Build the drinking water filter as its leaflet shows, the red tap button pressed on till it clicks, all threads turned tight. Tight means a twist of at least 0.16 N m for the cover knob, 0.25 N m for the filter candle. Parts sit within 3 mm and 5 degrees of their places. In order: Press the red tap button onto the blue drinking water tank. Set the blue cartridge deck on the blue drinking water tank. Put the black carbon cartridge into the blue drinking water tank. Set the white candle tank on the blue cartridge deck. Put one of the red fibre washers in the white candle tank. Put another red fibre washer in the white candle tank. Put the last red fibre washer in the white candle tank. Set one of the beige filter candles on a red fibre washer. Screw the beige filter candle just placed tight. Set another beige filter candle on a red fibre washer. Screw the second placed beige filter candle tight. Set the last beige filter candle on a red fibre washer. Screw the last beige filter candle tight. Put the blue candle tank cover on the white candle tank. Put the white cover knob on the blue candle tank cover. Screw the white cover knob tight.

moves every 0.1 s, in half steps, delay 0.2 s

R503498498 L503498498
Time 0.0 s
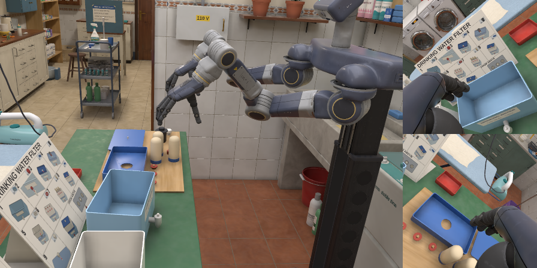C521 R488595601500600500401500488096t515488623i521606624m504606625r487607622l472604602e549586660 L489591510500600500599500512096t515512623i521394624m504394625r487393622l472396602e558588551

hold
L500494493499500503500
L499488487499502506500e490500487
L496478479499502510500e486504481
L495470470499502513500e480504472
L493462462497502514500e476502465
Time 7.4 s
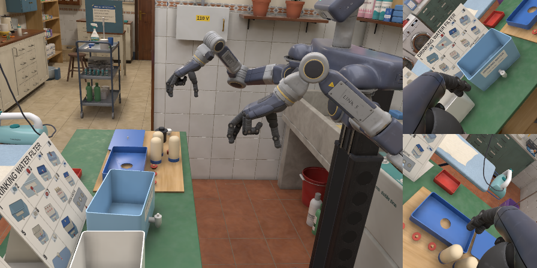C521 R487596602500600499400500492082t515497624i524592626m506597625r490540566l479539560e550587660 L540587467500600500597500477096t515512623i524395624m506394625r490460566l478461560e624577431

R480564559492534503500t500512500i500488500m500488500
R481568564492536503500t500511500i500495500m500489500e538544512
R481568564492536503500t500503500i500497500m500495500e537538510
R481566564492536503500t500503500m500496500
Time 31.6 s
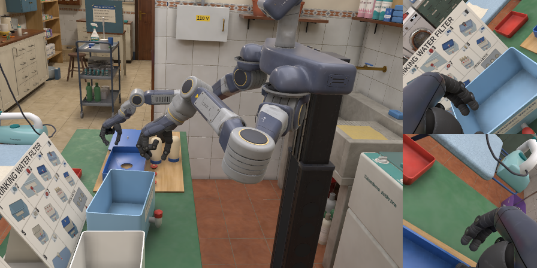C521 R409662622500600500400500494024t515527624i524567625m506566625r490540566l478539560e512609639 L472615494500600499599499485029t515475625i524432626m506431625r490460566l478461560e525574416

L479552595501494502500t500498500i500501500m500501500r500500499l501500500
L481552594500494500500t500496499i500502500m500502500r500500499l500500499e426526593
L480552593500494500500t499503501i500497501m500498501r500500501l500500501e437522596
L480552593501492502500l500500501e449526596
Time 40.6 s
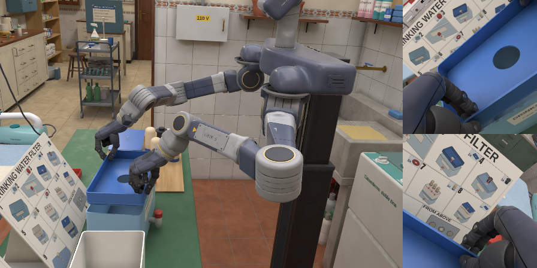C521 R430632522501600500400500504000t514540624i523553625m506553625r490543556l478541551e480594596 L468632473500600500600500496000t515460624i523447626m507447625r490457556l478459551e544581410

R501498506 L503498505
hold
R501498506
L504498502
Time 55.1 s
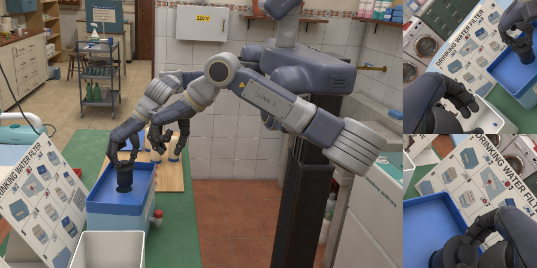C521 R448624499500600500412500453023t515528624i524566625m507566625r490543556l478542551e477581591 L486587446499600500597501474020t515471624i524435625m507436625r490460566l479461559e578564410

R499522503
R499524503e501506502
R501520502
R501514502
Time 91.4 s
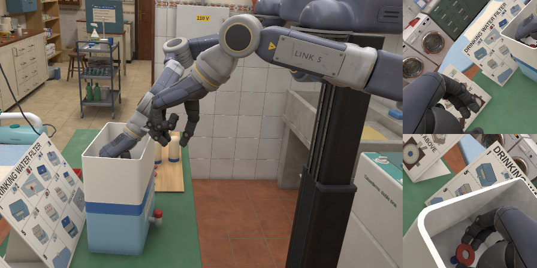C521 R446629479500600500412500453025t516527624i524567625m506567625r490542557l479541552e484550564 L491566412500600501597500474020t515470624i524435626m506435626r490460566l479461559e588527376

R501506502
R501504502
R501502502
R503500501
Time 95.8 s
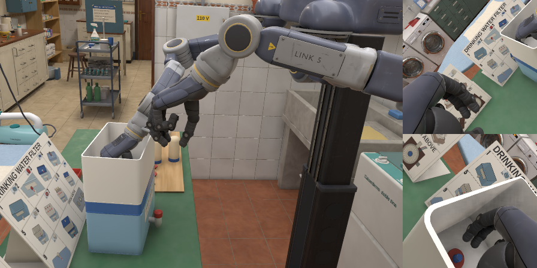C521 R446627479500600500411500454037t515520624i523573625m506572625r490541560l478540555e484550565 L491566412500600501597500474020t515470624i524435626m506435626r490460566l479461559e588527376

R502394503500510500500r500500502e492440505
R505406516500510500500r500500502l500500502
R507422533500510500500r500500502
R509452563502510499500r500500502
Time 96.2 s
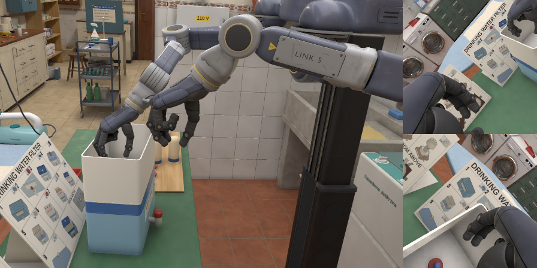C521 R447605479499600500408499460042t515519624i523575625m506575625r490541563l478540557e482537567 L491566412500600501597500474020t515470624i524435626m506435626r490460566l479461559e588527376

R512478587501510497500l501500501e522482573
R514494602499510498500r500499501e532486586
R515502611500510500500e543494591
R515504611500510500500l500499501e550496587
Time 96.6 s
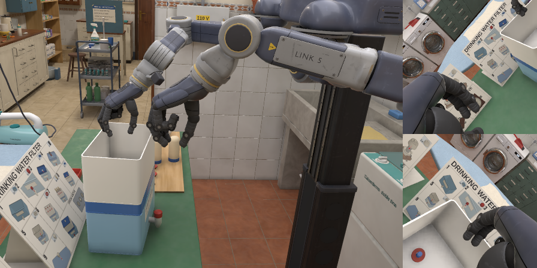C521 R448594491500600500405500467042t515518624i523576625m506575625r490541565l478540558e485531578 L491566412500600501597500474020t515470624i524435626m506435626r490460566l479461559e588527376

R517504610500510500500e558494586
R517504610500510500500e564492580
R514504609502510499500
R514504609502510499500
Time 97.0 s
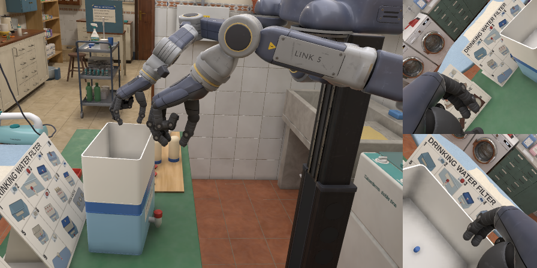C521 R450594512499600500403499474042t515518624i523576625m506575625r490540566l479539559e496530598 L491566412500600501597500474020t515470624i524435626m506435626r490460566l479461559e588527376

R515504611500510500500e582492564
R517504610500510500500e586484555
R517504610500512500500e589484548
R516504608500512500500e589484541
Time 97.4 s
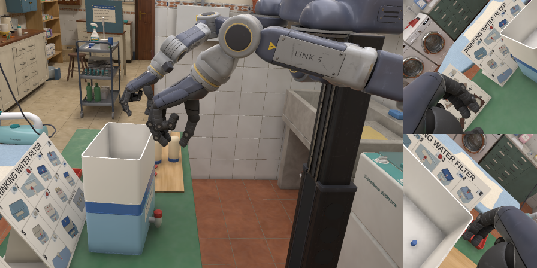C521 R453595540499600500402499482042t515518624i523576625m506575625r490540566l478539560e513528615 L491566412500600501597500474020t515470624i524435626m506435626r490460566l479461559e588526376

R516502608500510500500
R515506606500510500500
R513512600500510500500
R511530582502510499500e549502510
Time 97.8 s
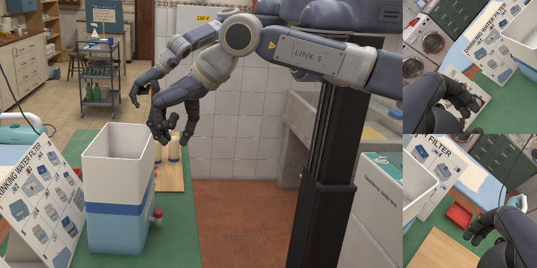C521 R456596564499600500400499491042t515518624i523576625m506575625r490540566l478539560e533525624 L491566412500600501597500474020t515470624i524435626m506435626r490460566l479461559e587526376

R508552559502510499500e521524503
R505578530500512500500e507562500
R503598512500512500500e500590496
R501608502500510500500e498598489
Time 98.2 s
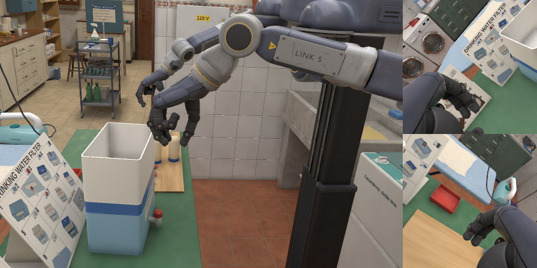C521 R458603582500600500400500498042t515518624i523576625m506575625r490540566l478539560e545527627 L491566412500600501597500474020t515470624i524435626m506435626r490460566l479461559e587527376

R502608499501510502500e498596482
R502608499501510502500
R503608501500510500500
R503608501500510500500
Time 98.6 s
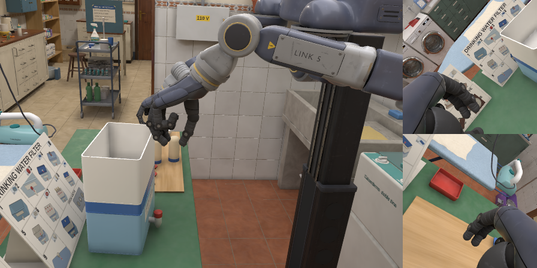C521 R458626583500600500400500507042t515518624i523576625m506575625r490540566l478539560e545547625 L490566412500600501597500474020t515470624i524435626m506435626r490460566l479461559e587527376

R502606499501512502500e504584457
R502602499501510502500e503576456
R502592499500508500500e503568456
R503568501500508500500e501550464
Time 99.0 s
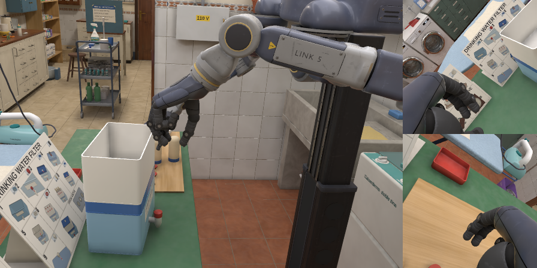C521 R458648583500600500401500514042t515518624i523576625m506575625r490540566l478539560e546566617 L491566412500600501597500474020t515470624i524435626m506435626r490460566l479461559e587527376

R503542501e501530476
R503518501501502502500e501514487
R503504501
hold
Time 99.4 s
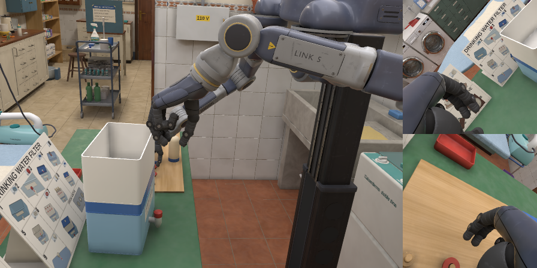C521 R458666583500600500402500520042t515518624i523576625m506575625r490540566l478539560e546577609 L491566412500600501597500474020t515470624i524435626m506435626r490460566l479461559e587527376

hold
R507510503
R510522505
R512534504
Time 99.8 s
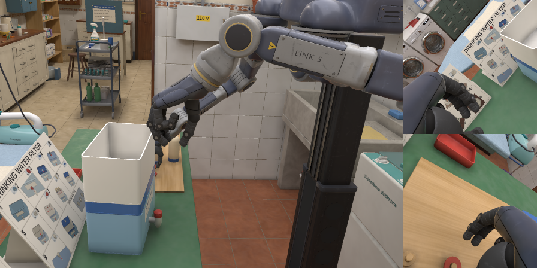C521 R458667583500600500402500520042t515518624i523576625m506575625r490540566l478539560e546578609 L491566412500600501597500474020t515470624i524435626m506435626r490460566l479461559e587527376

R511538503t500502500i500497500m500498500
R507532503t501504500i500498500l501500499
R503522501t500502500i500498500l501500500
R502512499t500503500i500498500m500498500
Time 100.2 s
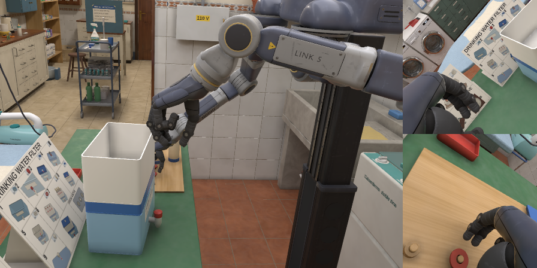C521 R460674584500600500402500520041t515519624i523575625m506575625r490540566l478539560e548581606 L491566412500600501597500474020t515470624i524435626m506435626r490460566l479461559e587527376

Rt500499500i501500500m501500500
hold
R503498501t500503500i500496500m500496500
Rt500511500i500488500m500488500
Rt500511500
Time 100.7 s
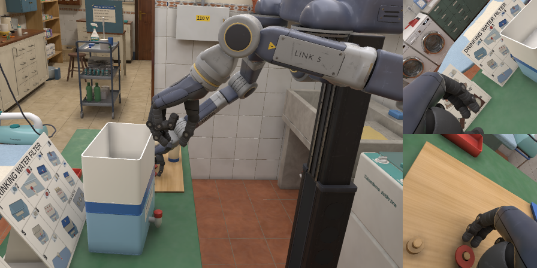C521 R460677584500600500402500520037t515521624i524573625m507573625r490540566l479539560e548583604 L491566412500600501597500474020t515470624i524435626m506435626r490460566l479461559e587527376

Rt500503499i500498499m500499499l500500499
Rt501507498m499500498r500500497l500500498
Rl500500497
Rt501508498i499496499m500495499r500500497
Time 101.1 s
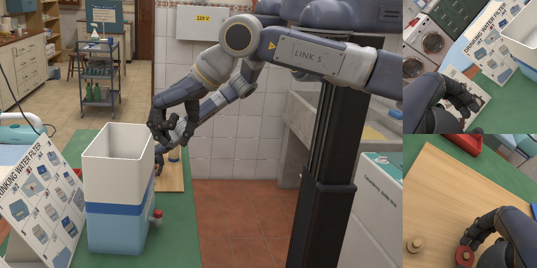C521 R460677584500600500402500520025t515525625i524565626m507566626r490540566l479539559e548583604 L491566412500600501597500474020t515470624i524435626m506435626r490460566l479461559e587527376

Rt500507499r500500497l501501497
Rr500500497
Rr500500497l500501498
Rt500508498r500501498l500501498
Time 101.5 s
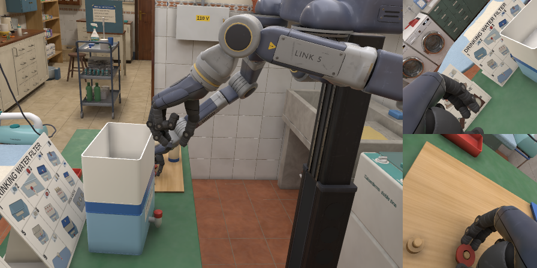C521 R461677584500600500402500520025t515527624i524566625m506567625r490540562l479539556e548583604 L491566412500600501597500474020t515470624i524435626m506435626r490460566l479461559e587527376

R501494502r500501498
R501486502
R501470502
R503450501500498500500r499501499l500501499
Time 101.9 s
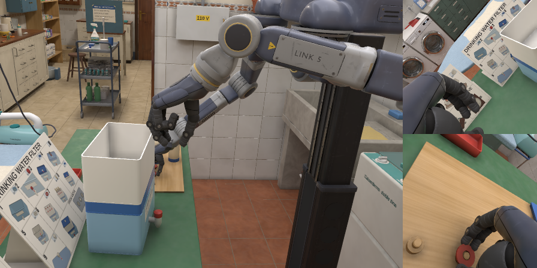C521 R460677584500600500402500520025t515527624i524566625m507566625r490540559l479541553e548583604 L491566412500600501597500474020t515470624i524435626m506435626r490460566l479461559e587527376

R502428499500496500500e497452544
R501408502500494500500e493434554
R503398501499490498500e493424554
R503392501499488498500e493416549
